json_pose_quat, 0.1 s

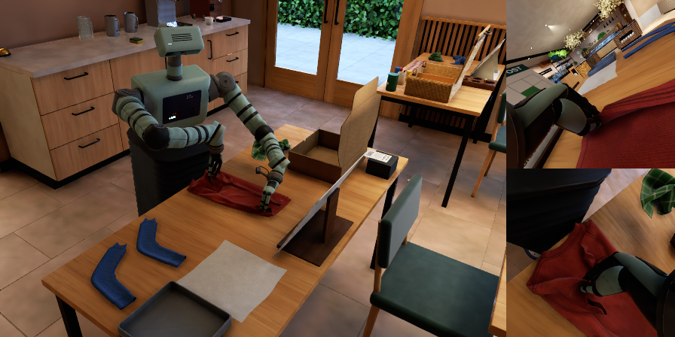R 347 -4 70, 17 -55 -82, -25 78 -57, 0, tips 13 34 105, 18 45 106, 3 41 105. L 626 55 35, 13 -41 -90, -65 65 -39, 0, tips 12 -28 104, 18 -40 105, 3 -41 107. Base. Camera 1613 -800 968, -67 55 -50, 62 79 2
{"right": {"position": [0.347, -0.004, 0.070], "rotation": [0.042, -0.148, 0.942, -0.297], "gripper": 0.000, "thumb": [0.013, 0.034, 0.105], "index": [0.018, 0.045, 0.106], "middle": [0.003, 0.041, 0.105]}, "left": {"position": [0.626, 0.055, 0.035], "rotation": [0.017, 0.354, -0.909, 0.220], "gripper": 0.000, "thumb": [0.012, -0.028, 0.104], "index": [0.018, -0.040, 0.105], "middle": [0.003, -0.041, 0.107]}, "base": [0.000, 0.000, 0.000]}

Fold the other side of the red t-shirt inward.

{"right": {"position": [0.342, 0.012, 0.063], "rotation": [0.050, -0.145, 0.931, -0.330], "thumb": [0.018, 0.072, 0.083], "index": [0.015, 0.022, 0.093], "middle": [0.005, 0.030, 0.098]}, "left": {"position": [0.625, 0.059, 0.033], "rotation": [0.018, 0.352, -0.902, 0.249], "thumb": [0.017, -0.064, 0.085], "index": [0.014, -0.016, 0.091], "middle": [0.005, -0.025, 0.097]}}
